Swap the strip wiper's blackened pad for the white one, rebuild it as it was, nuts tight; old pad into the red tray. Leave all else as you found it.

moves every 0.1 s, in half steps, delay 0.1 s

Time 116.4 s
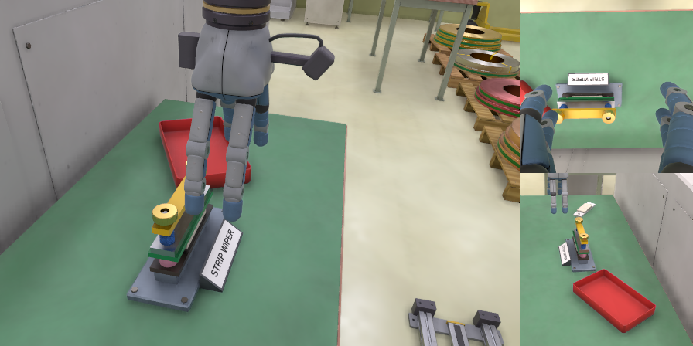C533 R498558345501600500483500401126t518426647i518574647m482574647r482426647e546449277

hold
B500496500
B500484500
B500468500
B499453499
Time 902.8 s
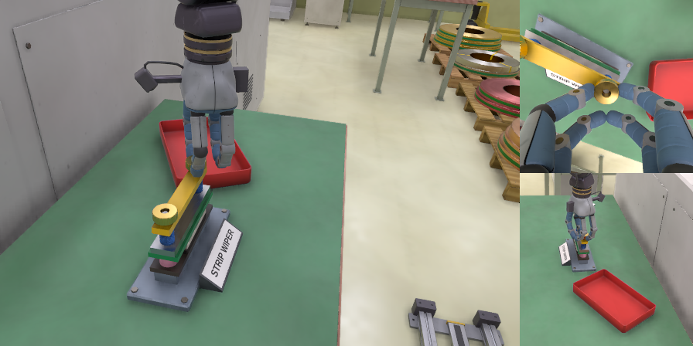C533 R487576377500600500469500595024t519480646i518521646m482506642r482493642e540456323

R497500506502448500500i500483494m500498499r500502499
R495500509502428500500t500510497i500485496m500499500r500501500
R493500511500410500500t500509497i500487496m500501500r500499500
R489500511500400500500t500508498i500488497m500502501r500497501
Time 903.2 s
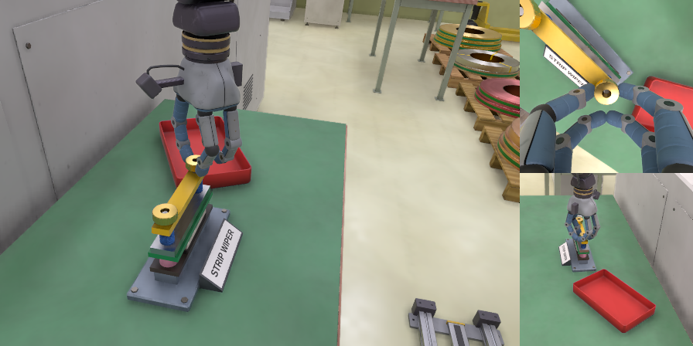C533 R486576379500600500428500570024t519481646i518521647m482507643r482492643e539456325

R487500508502396500500t499507498i500490497m500503501r500496501
R485498508502396500500t499506498i500491497m500504501r500496501
R485500506500394500500t499506498i500493498m500504502r500496502
R484500500500394500500t499505498m500504501
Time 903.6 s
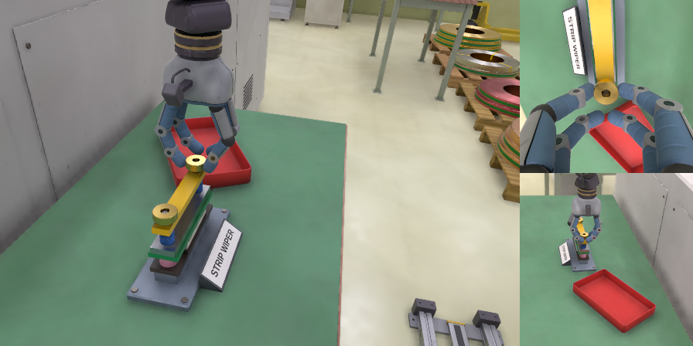C533 R484576380500600500400500504024t519480647i518520646m482510644r482488644e537458326

R484500500502394502500t499507497i500491497m500500501r500500501
R483500494502396502500t499507498i500492498
R485500492500396500500m500499500r500500499
R487498491500396500500t499508498i500491497m500498499r500502499
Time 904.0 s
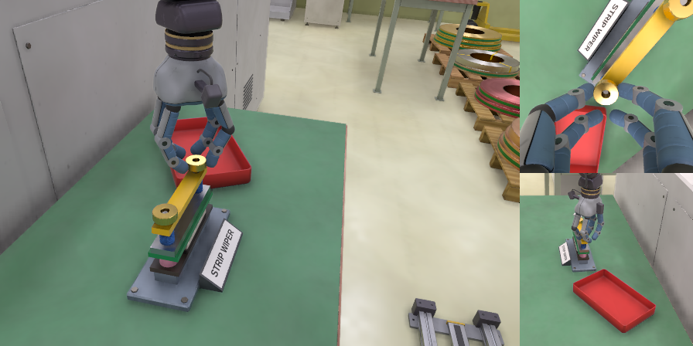C533 R481576379500600500423500437025t519479647i518520646m482511645r482488645e536458325

R488500487500396500500
R490498485502396502500t500507498i500493498m500501500r500499500
R492500485502394502500m500501500r500499500
R498500484500394502500
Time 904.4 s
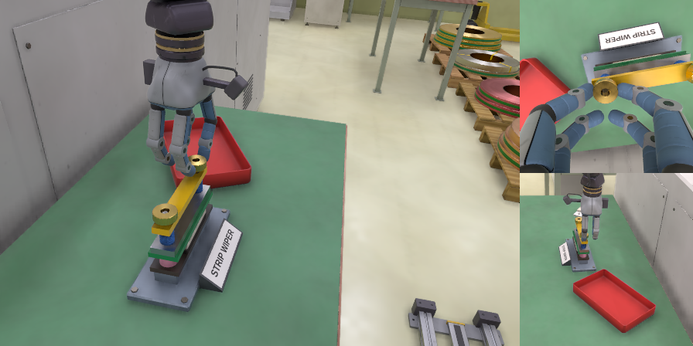C533 R479576377500600500485500401025t519479647i518520646m482510644r482488644e535458324

R500500484500396500500i500492498
R502500484500406500500t499508497
R505500487502422500500t499507497i501493498m500501500r500499500
R503500492500446500500i501493498
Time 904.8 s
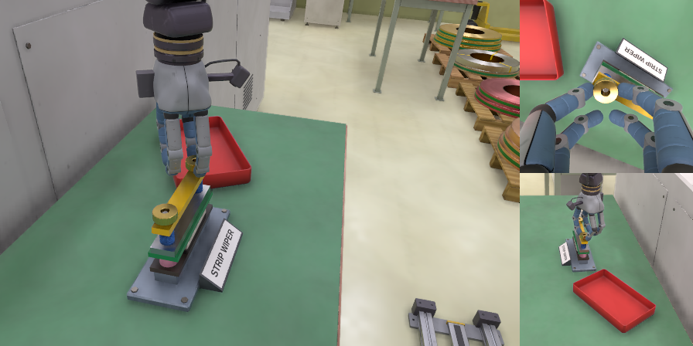C533 R479576374500600500548500412025t519479647i518521647m482511644r482488644e536457323

R501500494500474500500t499509497i501490497m500498499r500502499
Rt499512496i501486495m500494498r500506498
Ri501485495m500493498r500507498
R500500500500500500500t500514495i501484494m500493497r500507497
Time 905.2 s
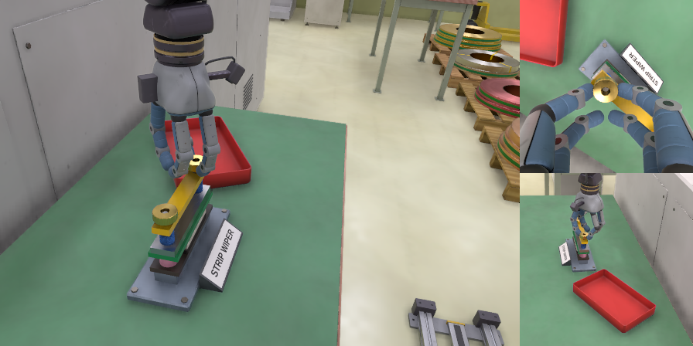C533 R480576373500600500558500418024t519480647i518520646m482507643r482491643e536457322

Rt500513496i501486495m500497499r500503499
Rt500511497i501488496m500499500r500501500
R500498500500504500500t500505498i500494498m500500501r500500501
R500498500500510500500t499500500i500499500m500499500r500501500
R498500502500520500500t500499500i500501500m500500499r500500499
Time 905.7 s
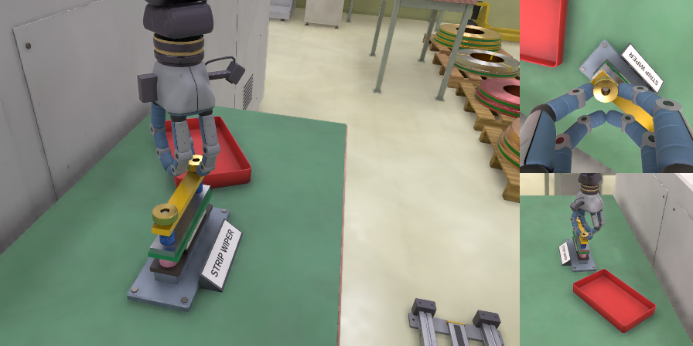C533 R479576373500600500556500417025t519479647i518520646m482507643r482492643e536457322

R498500504500534500500m500501500r500499500
R497500508500560500500t500500499i500501500m500502500r500498500
R498500514498588500500t500499500i500501500m500502500
R498502516498608500500t500496499i500504499m500506500r500494500
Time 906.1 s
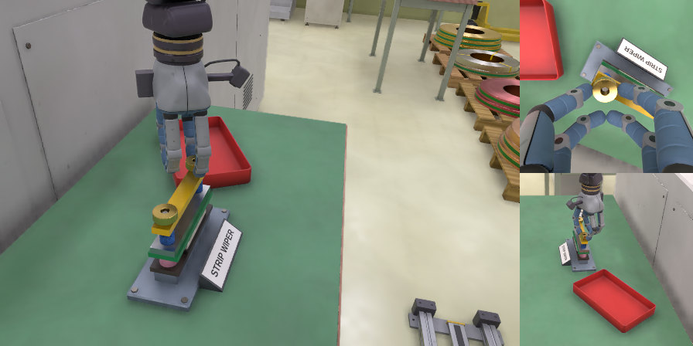C533 R479576375500600500519500402029t519477647i518522647m482508643r482491643e535457323

R502500518498614500500t500492499i500507500m500515502r500486502
R504500516500616500500t500494500i500506500m500517503r500485503
R508500517500616500500t500498500m500514503r500487503
R512500513498616498500m500509502r500492502
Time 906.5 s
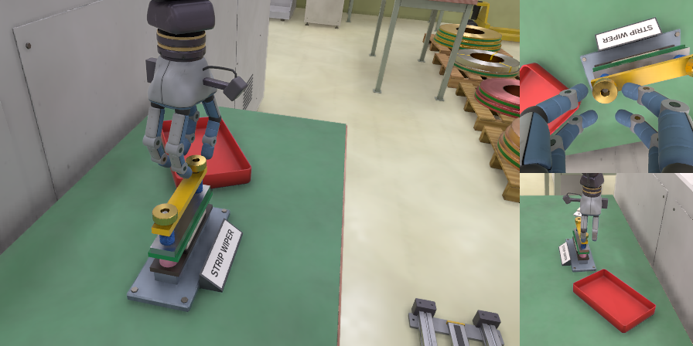C533 R480576378500600500442500418041t519470646i518528646m482523645r482477645e535458325

R516500512498616500500
R515500508500616500500
R517500506500616500500
R516502502498616500500
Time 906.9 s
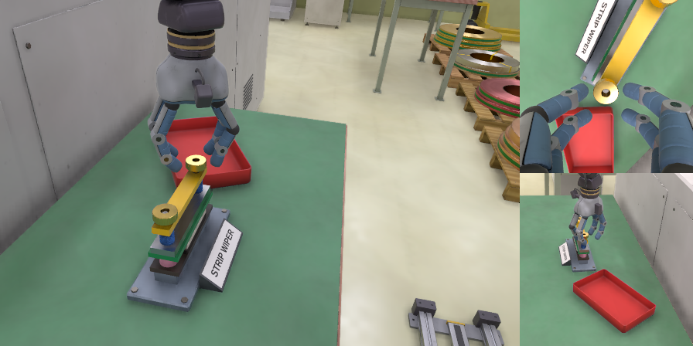C533 R482576380500600500403500476041t519471646i518528646m482527646r482473646e537458326

R518500498498616500500r500499500
R515500494498616500500
R515500490500616498500
R513500488500616498500
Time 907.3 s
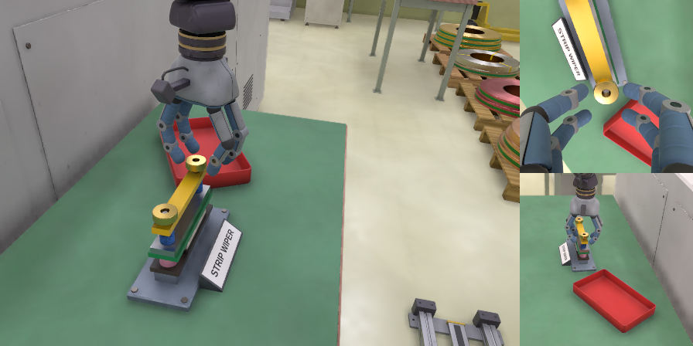C533 R486576379500600500422500562041t519471646i518528646m482527646r482472646e539457325

R511500487500616500500
R508500485498616500500
R504502481498616500500
R500500482498616500500
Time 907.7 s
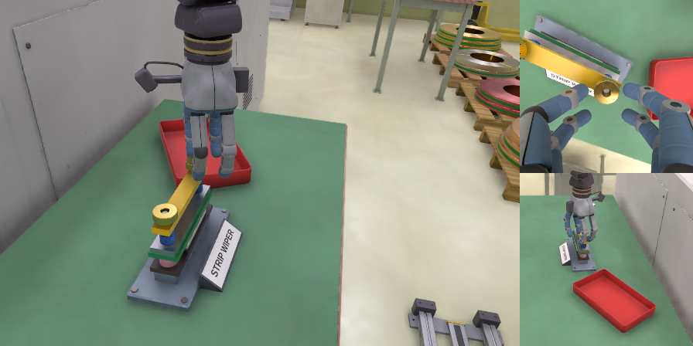C533 R488576376500600500491500600041t519471646i518528646m482527646r482472646e540455323

R496500482500616500500
R494500485500616500500
R490500485500616500500
R488500487498616500500
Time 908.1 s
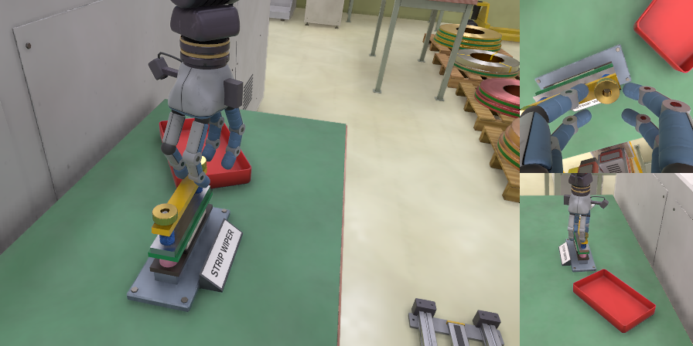C533 R487576373500600500558500581041t519471646i518528646m482527646r482472646e540455321

R485500490498616500500
R483500494498616500500
R482500498498616500500
R482500500498616500500
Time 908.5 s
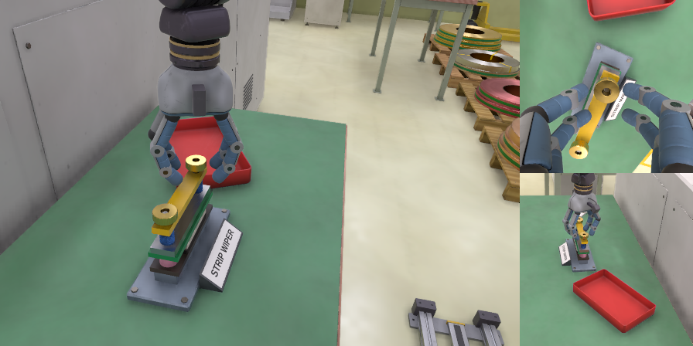C533 R484576371500600500599500513041t519471646i518528646m482527646r482472646e539455321

R484500504500616498500
R488500503500592498500
R492500503500548500500
hold
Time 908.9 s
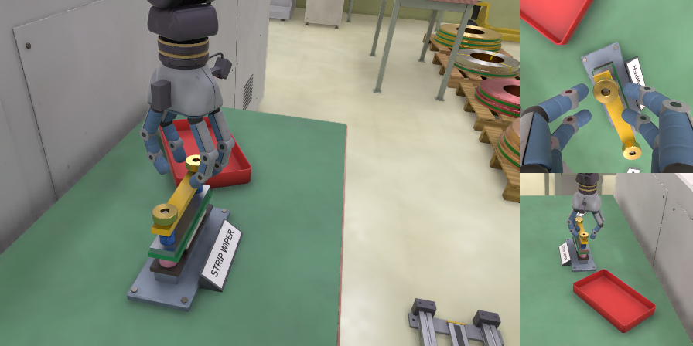C533 R481576372500600500584500445041t519471646i518528646m482527646r482472646e537456321

hold
hold
Rt500503500i500497500m500497500r500503500
Rt500507500i500493500m500494500r500507500
Rt500510500i500495500m500496500r500510500
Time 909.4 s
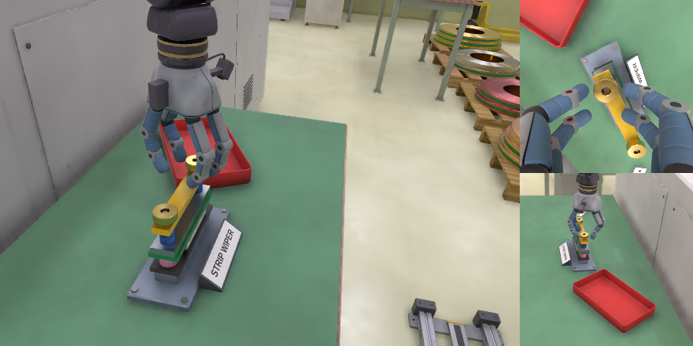C533 R481576372500600500583500445035t519474646i518526647m482525646r482474646e537456321

Rt500504500i500495500m500496500r500504500
Rt500504500i500495500m500496500r500505500
Rt500499500m500496500
Rt500501500i500499500m500499500r500501500
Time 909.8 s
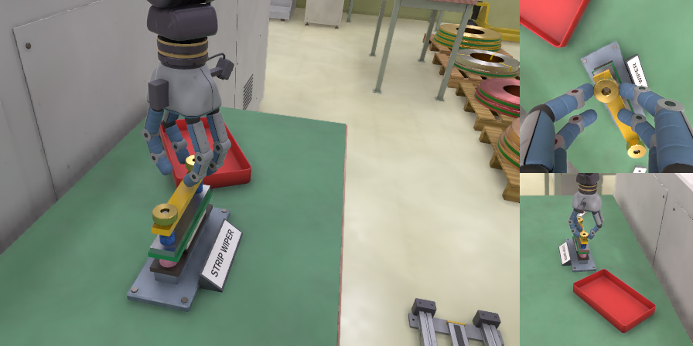C533 R481576372500600500583500445027t519479647i518522647m482520646r482481646e537456321

Rt500506498i500493497m500495498r500506498
Rt500511496i500487495m500489496r500512495
Rt500513496i500483494m500486495r500515495
R502500500500496500500r500511496
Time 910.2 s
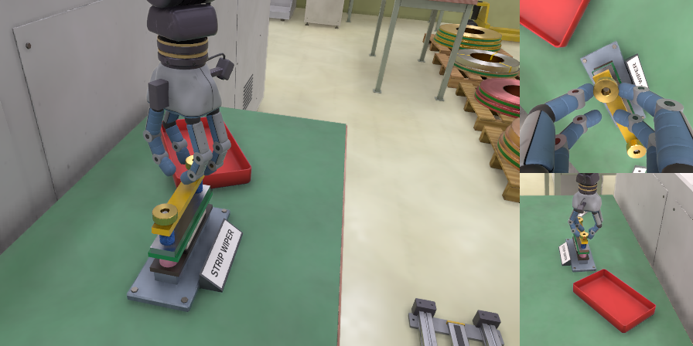C533 R481576372500600500583500445025t519480646i518521646m482511643r482491643e537456321

R502500500500486500500t500512496i500483494m500493498
R506500497500470500500m500497499
R508500497500450500500i500484495m500498500r500501500
R512500497500426500500t499510496i500486495m500500501
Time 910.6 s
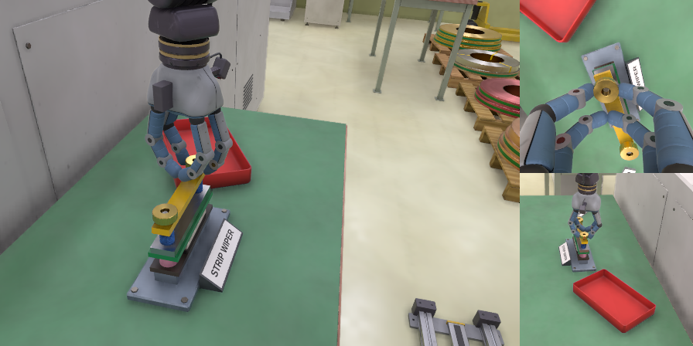C533 R482576372500600500593500463024t519480646i518520646m482508642r482494642e537456321

R514500498500402500500t499510497i500487496m500501501r500499501
R516500500502388500500t499509497i500488496m500502500r500499500
R518500502502382500500t499509497m500502500r500498500
R517500506502380500500t500507498i500489497r500498501
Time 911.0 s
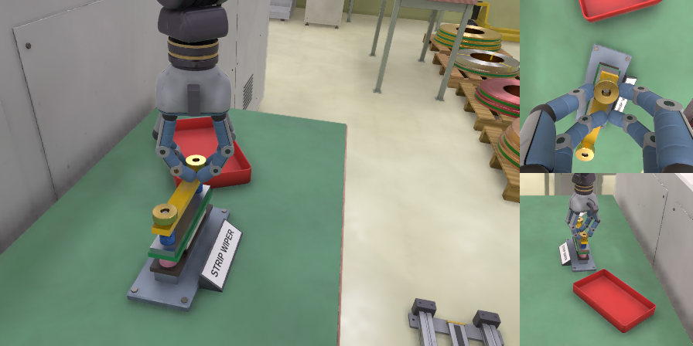C533 R485576371500600500594500534025t519480647i518521646m482509643r482493642e539455321

R514500513500380500500m500502501r500498501
R510500515500382500500t500509497i500486496m500499500r500501500
R508500515500382500500
R508500515500380500500i500488496r500501499
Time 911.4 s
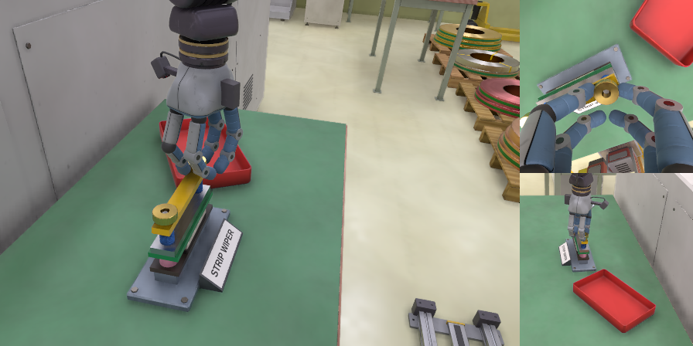C533 R487576374500600500548500588024t519480647i518521646m482510643r482492643e540455322

R502500518500380502500t499507497i500489496m500501500r500499500
R500500516502380502500t499507498i500490497m500502501r500497501
R498498516502382500500t499506498m500503501
R492498515502382500500t499507498i501488496m500501500r500499500
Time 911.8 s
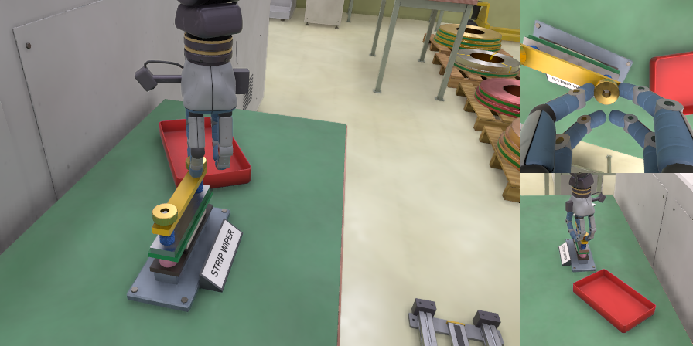C533 R487576377500600500458500591025t519480646i518521647m482511644r482491643e540456324

R490500515500380500500t499508497i501487496m500499499r500502499
R487500512500380500500i501488496
R483500508502380500500i501487496
R483500506502382500500t499510497i501486496m500498500r500502500
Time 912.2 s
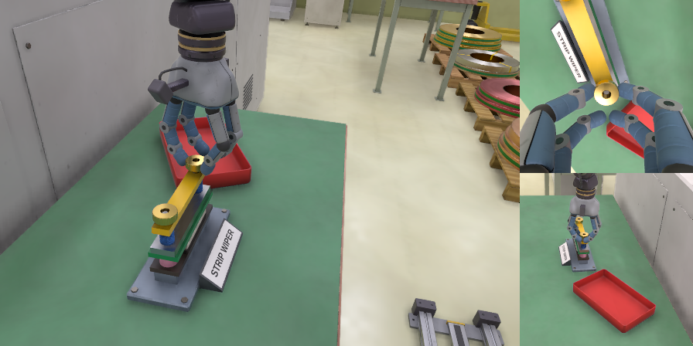C533 R485576380500600500405500530024t519480646i518521646m482510643r482492643e538457325

R482500502502382500500i501486495m500497499r500502499
R482500500502382502500i501486495
R481500496500380502500i501488496m500499500
R485500490500380500500t499509497i501489497m500502501r500498501
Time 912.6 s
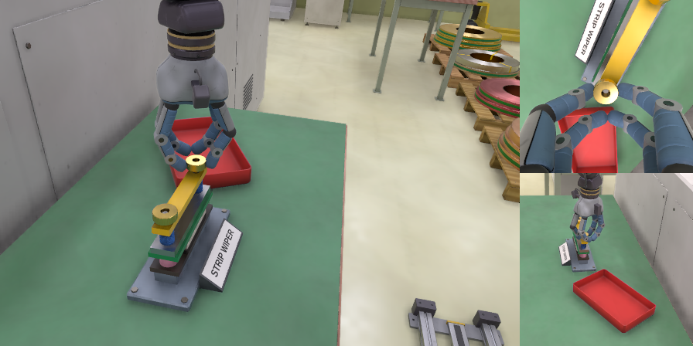C533 R482576380500600500408500460024t519480647i518520646m482508642r482494642e536458326

R485498490502380500500t499508497i501491497m500503501r500497501
R488498485502382500500i501491497m500503501r500497502
R490498485502382502500t500507498i501492498m500503501r500497502
R496500482500382502500i501492498
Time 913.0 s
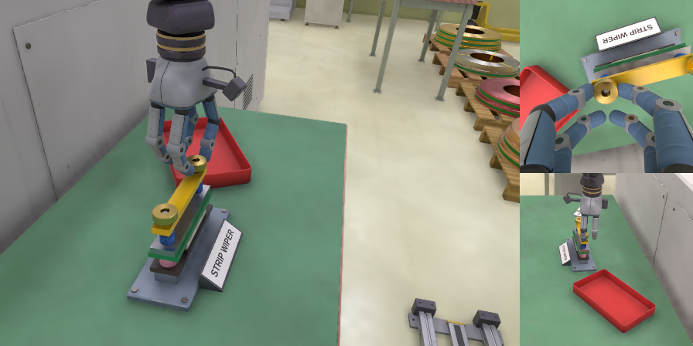C533 R479576377500600500477500403025t519480647i518520647m482511644r482491644e535458324

R502500480500380500500t500508498i501490497m500499500r500501500
R502500482500392500500t499509497i501489496r500502499
R504500485500416500500t499508497i501490497m500499500r500501499
R503500492500446500500t499508497i501492497m500501500r500499500
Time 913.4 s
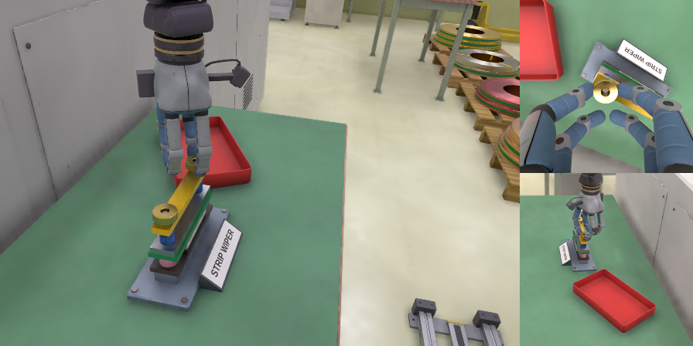C533 R480576374500600500548500412025t519479647i518520646m482511644r482491644e536457323

R502500496500474500500t499507498i501493498m500503501r500497501
Ri501493498
Rt499509497i501491497m500499500r500500499
Ri501490497r500502499
R500500500500502500500t500505498i501495498m500499499r500501499
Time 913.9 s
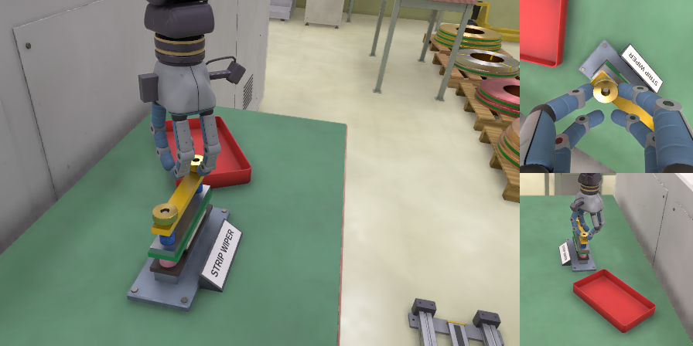C533 R480576373500600500558500418024t518479647i518520646m482512644r482490643e536457322

R498500500500508500500t501500500i500500501m500501500r500499501
R498500502500520500500t500499500i500501500m500502500r500498501
R496500504500536500500t500499500i500501500m500503501
R497500508500558500500t500499500r500498501
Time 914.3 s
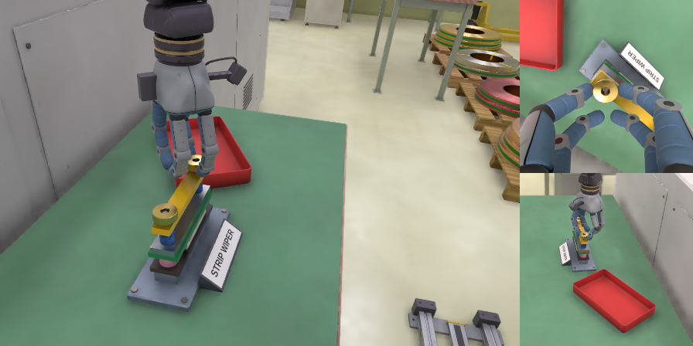C533 R479576374500600500546500411028t519478647i518521647m482513644r482489644e536457323

R497500512500582500500t500499500i500501500m500503501r500497501
R500500514500600500500t500495500i500505500m500506501r500494501
R500500516498606500500t500493500i500507500m500511501r500487501
R502500516498608500500t500495499m500511501r500487501
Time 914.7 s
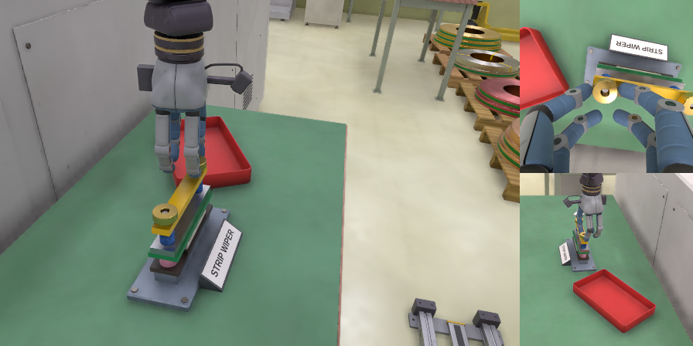C533 R479576376500600500484500401036t519473647i518525647m482519645r482483645e535458324

R506502515498608500500t500499499i500503500r500489501
R510502513500608498500m500505501
R512500513500608498500
R513500509500608500500
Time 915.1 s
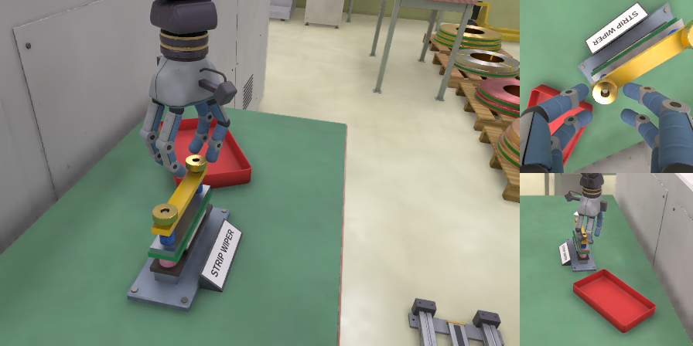C533 R481576379500600500420500440040t519472646i518528647m482527646r482473646e536458326

R515500506500606500500
R517500504498606500500
R516500502498608500500
R516500498500608500500
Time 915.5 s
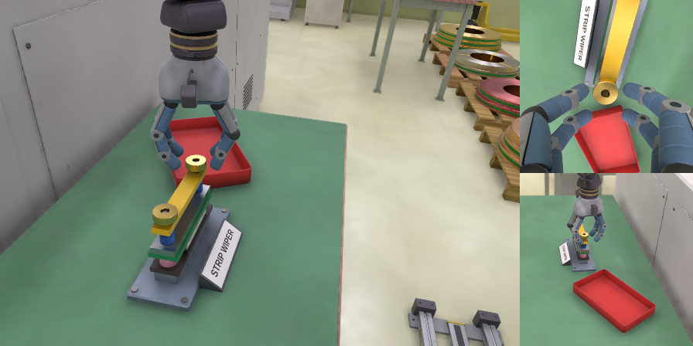C533 R483576380500600500400500501040t519472646i518528647m482527647r482473646e537458326

R515500494500608500500
R515500490500608500500
R513500488498608500500
R509500487498606500500
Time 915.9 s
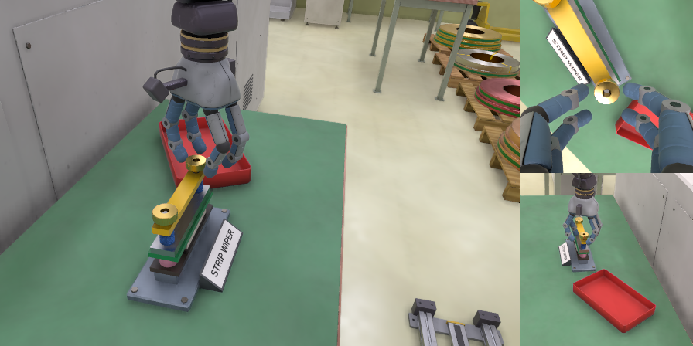C533 R486576379500600500428500569040t519472646i518528647m482528647r482473646e539457325

R507500487498606500500
R505500487500584500500
R501500494500546500500
hold
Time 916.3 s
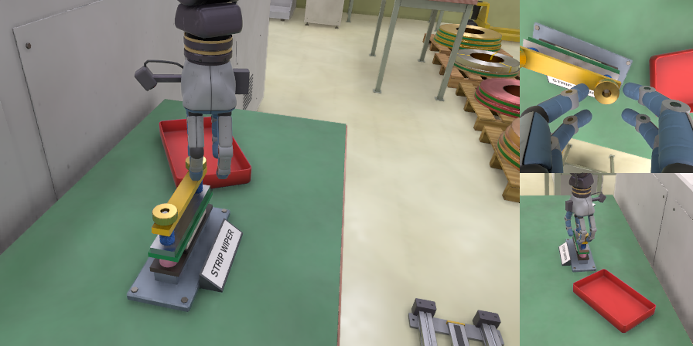C533 R488576376500600500486500599040t519472646i518528647m482528647r482473646e540455323

hold
hold
Rt500503500i500496500m500497500r500503500
Rt500506500i500495500m500495500r500506500
Rt500509500i500495500r500504500
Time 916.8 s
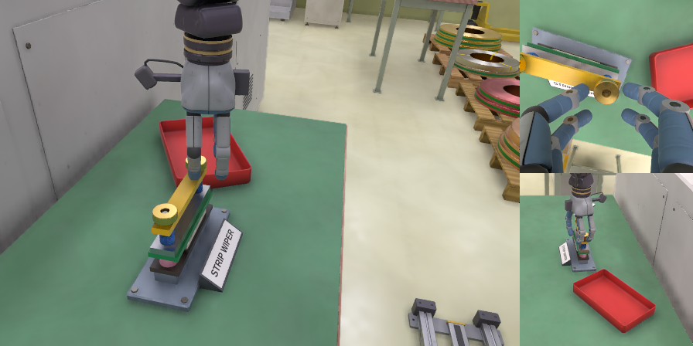C533 R488576376500600500486500599035t519475646i518526647m482526647r482475646e540455323

Rt500504500i500495500m500495500r500504500
Rt500504500i500495500m500495500r500504500
Rt500499500i500495500m500495500
Rt499500500i500498499m500499500r500499500
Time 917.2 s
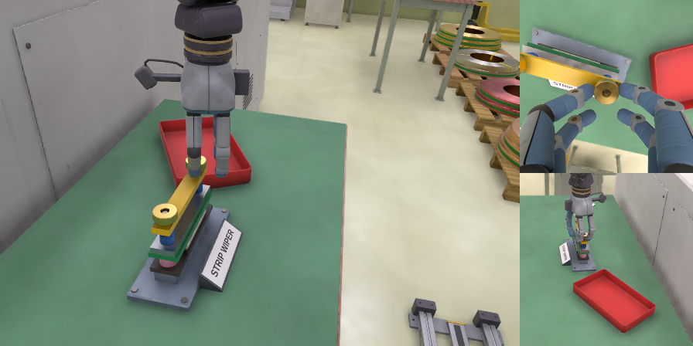C533 R488576376500600500486500599027t519479646i518522647m482520647r482480646e540455323

Rt500505498i500492497m500494498r500505498
Rt500510497i500486495m500489496r500511496
Rt500512496i500482494m500485494r500515495
R500500500500494500500m500489496
R500500502500486500500t500512497i500482494m500493498r500507498
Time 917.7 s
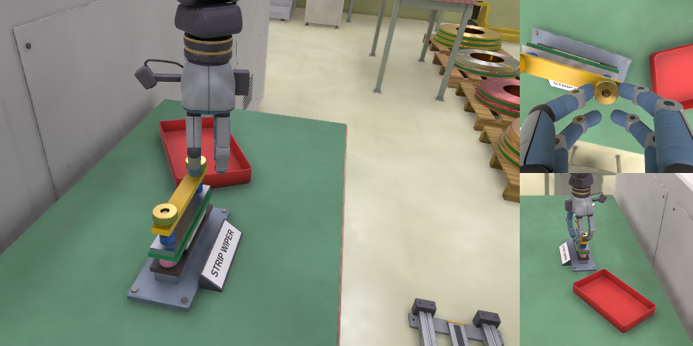C533 R488576376500600500486500599024t519480646i518520646m482508642r482491642e540455323

R500500504500470500500t500511496m500497499
R499500506500450500500
R495500511500426500500t499510497i500484495m500499500r500501500
R493500513502406500500t499508497i500485495m500501500r500499500
